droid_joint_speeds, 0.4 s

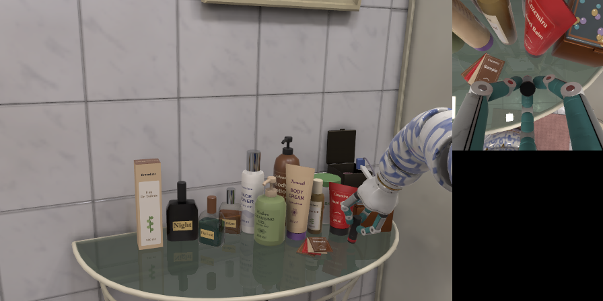R joints 25 -1 -28 26 144 23 -99, 711 -216 829, 55 -2 -84, -45 -85 -28, 17, tips 0 -17 146, 15 9 146, -14 7 146. Torso joints 738. Camera -9 441 1238, 89 -38 -25, -39 -92 1

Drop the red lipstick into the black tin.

[-0.26, 0.02, -0.06, 0.10, -0.15, 0.09, -0.04, 0.98, 0.000, 0.000, 0.000, 0.000, -0.003, 0.001, 0.000, 0.000, 0.000, 0.000]
